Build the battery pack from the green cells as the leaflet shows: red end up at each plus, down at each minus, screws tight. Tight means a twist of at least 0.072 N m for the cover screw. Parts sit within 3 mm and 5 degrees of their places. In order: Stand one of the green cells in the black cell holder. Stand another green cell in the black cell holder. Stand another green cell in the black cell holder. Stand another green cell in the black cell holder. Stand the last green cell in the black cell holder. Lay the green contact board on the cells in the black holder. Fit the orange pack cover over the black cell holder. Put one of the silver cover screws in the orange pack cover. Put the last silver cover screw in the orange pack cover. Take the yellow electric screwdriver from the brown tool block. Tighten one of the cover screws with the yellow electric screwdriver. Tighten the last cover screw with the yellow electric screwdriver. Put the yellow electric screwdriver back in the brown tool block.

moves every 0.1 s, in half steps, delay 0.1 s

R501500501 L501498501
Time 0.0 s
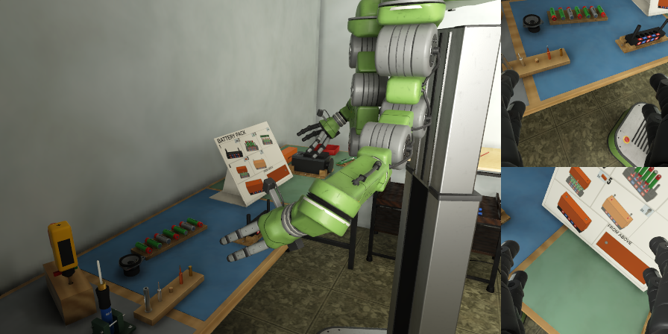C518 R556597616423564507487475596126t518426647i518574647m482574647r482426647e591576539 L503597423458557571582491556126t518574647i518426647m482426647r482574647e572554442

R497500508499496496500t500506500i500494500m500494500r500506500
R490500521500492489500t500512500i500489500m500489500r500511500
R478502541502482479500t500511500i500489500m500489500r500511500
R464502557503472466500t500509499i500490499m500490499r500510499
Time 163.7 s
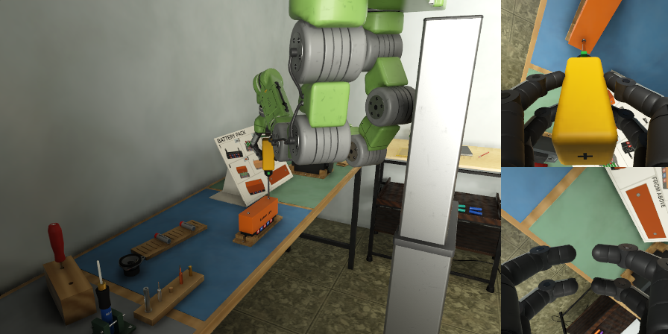C518 R552599596488594532468466588014t518485631i518515631m482514630r482485630e583575510 L514589554501597522400499507035t519525646i518474646m482476645r482525645e526558469

Li503550470m503546473r503453472
L500510497i503550469m503546473r503453472
Li503550469m503546473r503453472
L501512496i503550470m503546473r503453472
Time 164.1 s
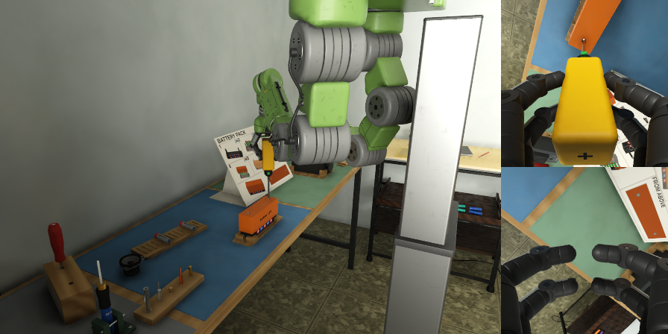C518 R552599596488594532468466588014t518485631i518515631m482514630r482485630e583575511 L514589554501597522400499508035t519525646i518474646m482476645r482525645e526558469

Li503550470m503546473r503453472
Li503550470m503546473r503453472
Li503550470m503546473r503453472
Li503550470m503546473r503453472
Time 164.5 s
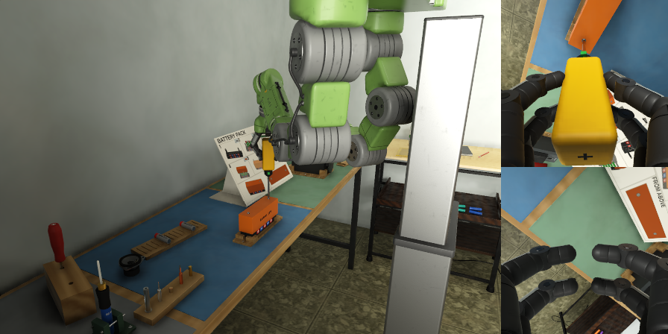C518 R552599596488594532468466588014t518485631i518515631m482514630r482485630e583575511 L514589554501597523400499507035t519524646i518474646m482476645r482525645e526558469

Li503550470m503546473r503452472
Li503550470m503546473r503453472
Li503550470m503546473r503453472
Li503550470m503546473r503453472
Li503550470m503546473r503453472
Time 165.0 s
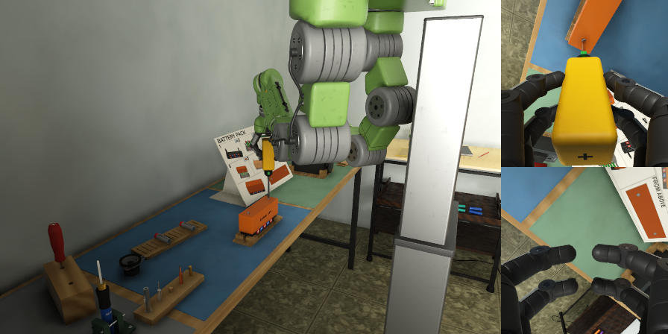C518 R552599596488594532468466588014t518485631i518515631m482514630r482485630e583575511 L514589554501597523400499507035t519524646i518474646m482476645r482525645e526558470

Li503550470m503546473r503453472
Li503550470m503546473r503453472
Li503550470m503546473r503453472
Li503550470m503546473r503453472
Li503550470m503546473r503453472
Li503550470m503546473r503453472
Li503550470m503546473r503453472
L500508497i503550470m503546473r503453472
L500502497i503550470m503546473r503453472
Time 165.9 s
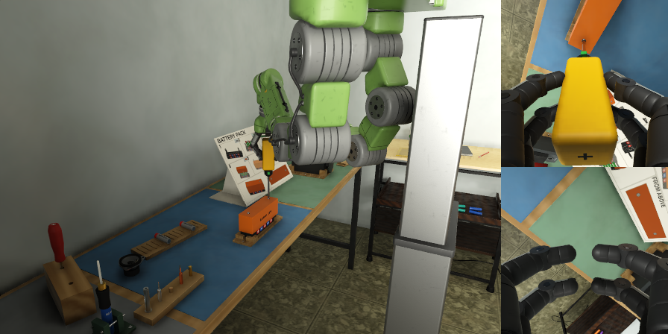C518 R552599596488594532468466588014t518485631i518515631m482514630r482485630e583575511 L514589554501597523400499507035t519524646i518474646m482476645r482525645e526558470

L501498496500496500500i503550470m503546473r503453472
L501498496500480500500i503550470m503546473r503453472
L501496496500476500500i503551469m503546473r503453472
L501494496500484500500i503550469m503546473r503453472
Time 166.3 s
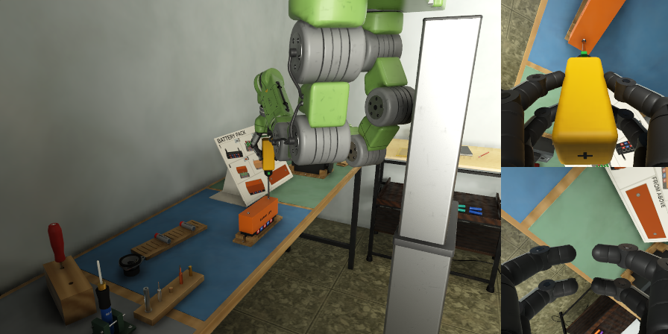C518 R552600596488594532468466588014t518485631i518515631m482514630r482485630e583575511 L514589554499598522400500498035t519525646i518474646m482476645r482525645e526557469

L501492496i503550469m503546473r503453472
L501486496i503550469m504546473r503453472
L500482497i503550469m504546473r503453472
L499480496i503550469m504546473r504453472
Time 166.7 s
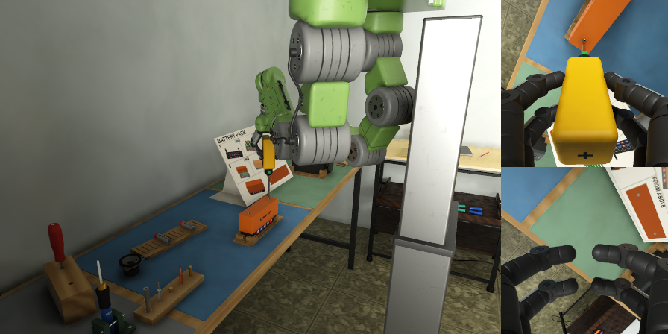C518 R552599596488594532468466588014t518485631i518515631m482514630r482485630e583575510 L514588554498598522400500494035t519525646i518474646m482476645r482525645e527557469

L495478486500498500500i503550469m504546473r504453472
L486470471500492500500i503550469m504546473r504453472
L474466450500482500500i503550469m504546473r504453472
L463468427499474499500i504550469m504546473r504453472
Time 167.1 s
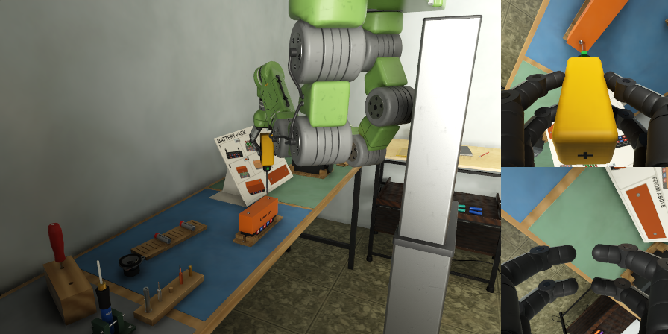C518 R552600596488594532468466588014t518485631i518515631m482514630r482485630e583575510 L512583550498598522400500490035t519525646i518474646m482476645r482525645e526555468

L453478409499470499500i504550469m504546473r504453472
L448490400500466500500i504550469m504546473r504453472
L451504406499468501500i504550469m504546473r504453472
L459516420499472501500i504550469m504546473r504453472
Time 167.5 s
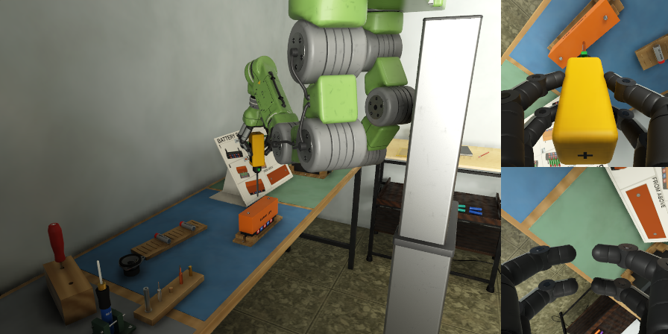C518 R552599596488594532468466588014t518485631i518515631m482514630r482485630e583575510 L502580532493597521405500469035t519525646i518474646m482476645r482525645e526555456

L471522442499480501500i504550469m504546473r504453472
L484520466499488501500i504550469m504546473r504453472e503520475
L493512484i504550469m504546473r504453472e502514490
L499504493500498500500i504550469m504546473r504453472e501506496
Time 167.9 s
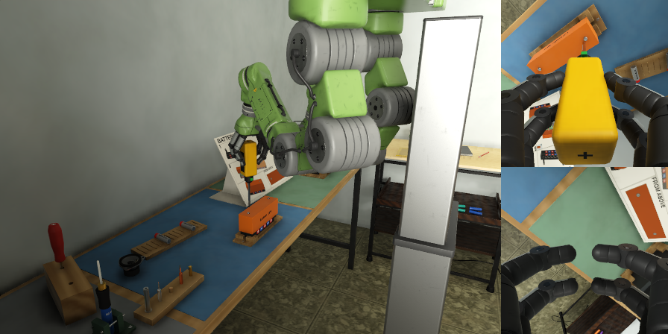C518 R552599596488594532468466588014t518485631i518515631m482514630r482485630e583575511 L497584523490597520409500458035t519525646i518474646m482476645r482525645e526559446

Li504550469m504546473r504453472e501500499
Li504550469m504546473r504453472
Li504550469m504546473r504453472
L500500497i504550469m504546473r504453472
L500506500i504550469m504546473r504453472
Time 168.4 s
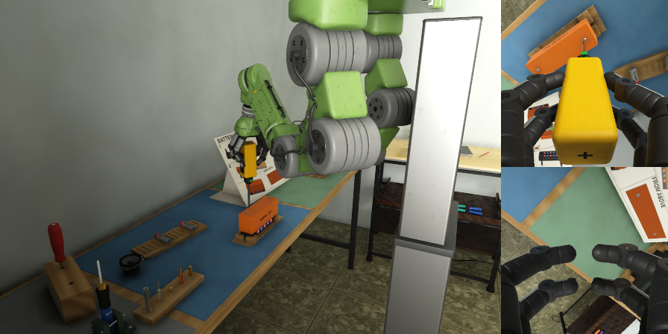C518 R552599596488594532468466588014t518485631i518515631m482514630r482485630e583575511 L497585522490598520410500457035t519525646i518474646m482476645r482525645e526560446

L499510501i504550469m504546473r504453472
L499510501499500501500i504550469m504546473r504453472
L499508501i504550469m504546473r504453472
L501508499500500500500i504550469m504546473r504453472
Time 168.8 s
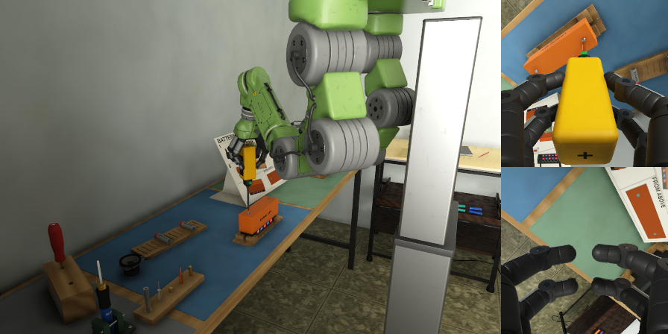C518 R552600596488594532468466588014t518485631i518515631m482514630r482485630e583576511 L496587523490598519410499457035t519525646i518474646m482476645r482525645e526561446

L501506496i504550469m504546473r504453472
L501506496i504550469m504546473r504453472
L500506497i504550469m504546473r504453472
L500506497i504550469m504546473r504453472
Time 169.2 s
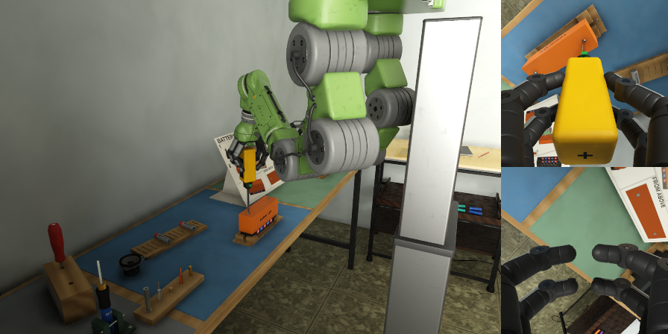C518 R552599596488594532468466588014t518485631i518515631m482514630r482485630e583575511 L496589523490598519410499457035t519525646i518474646m482476645r482525645e526562446

L500508497i504550469m504546473r504453472
L501510496i504550469m504546473r504453472
L501512496i504550469m504546473r504453472
L501514496i504550469m504546473r504453472
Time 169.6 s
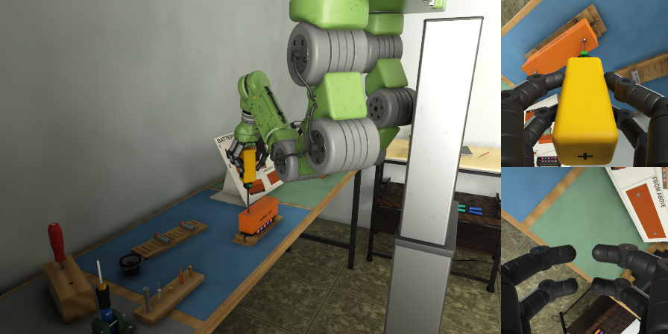C518 R552599596488594532468466588014t518485631i518515631m482514630r482485630e583575511 L496589523490597520410499457035t519525646i518474646m482476645r482525645e526562446

Li504550469m504546473r504453472
L500512497i504550470m504546473r504453472
Li504550469m504546472r504453471
Li504550469m504546472r504453471
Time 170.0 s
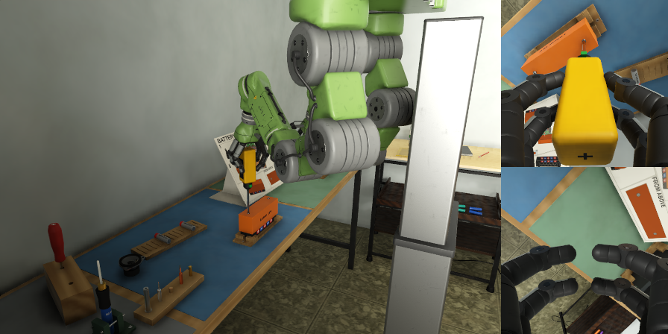C518 R552599595488594532468466588014t518485631i518515631m482514630r482485630e583576511 L496589523490597520410499457035t519525646i518474646m482476645r482525645e526562446

Li504550470m504546473r504453471
Li504550470m504546473r504453471
Li504550470m504546473r504452471
Li504550470m504546473r504452471
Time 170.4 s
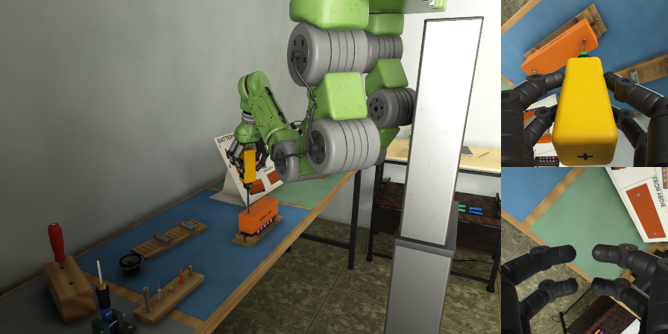C518 R552599595488594532468466588014t518485631i518515631m482514630r482485630e583576511 L496589523490597520410499456035t519524646i518474646m482476645r482525645e526562446

Li504550470m504546473r504452471
Li504550470m505546473r504453471
Li504550470m505546473r504453471
Li504550470m505546473r504453471
Li504550470m505546473r504453471
Li504550470m505546473r505453471
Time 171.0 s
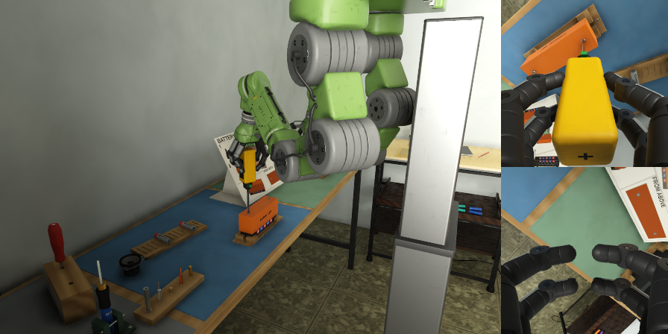C518 R552599595488594532468466588014t518485631i518515631m482514630r482485630e583576511 L496589523490597520410499456035t519524646i518474646m482476645r482525645e526562446

Li504550470m505546473r505453471
Li505550470m505546473r505453471
Li505550470m505546473r505453471
L501508499i505550470m505546473r505453471
